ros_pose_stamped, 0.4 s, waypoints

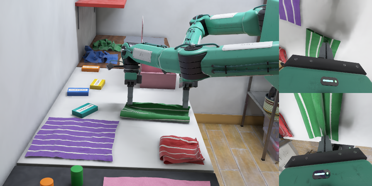R 415 -131 38, 1 42 -91, 0 -91 -42, 2. L 645 -143 39, 0 29 -96, -1 -96 -29, 2. Base. Camera 612 1064 570, 0 -93 -38, -100 -1 4
right_pose: {position: {x: 0.4154, y: -0.1310, z: 0.0382}, orientation: {x: -0.977, y: 0.003, z: -0.005, w: 0.214}}
right_gripper: {position: 0.0021}
left_pose: {position: {x: 0.6447, y: -0.1426, z: 0.0388}, orientation: {x: -0.989, y: 0.004, z: 0.001, w: 0.148}}
left_gripper: {position: 0.0021}
base: {forward: 0.0000, left: 0.0000, turn_left: 0.000}

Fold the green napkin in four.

right_pose: {position: {x: 0.4154, y: -0.1316, z: 0.0363}, orientation: {x: -0.976, y: 0.003, z: -0.006, w: 0.218}}
right_gripper: {position: 0.0003}
left_pose: {position: {x: 0.6455, y: -0.1448, z: 0.0378}, orientation: {x: -0.989, y: 0.004, z: 0.000, w: 0.149}}
left_gripper: {position: 0.0000}
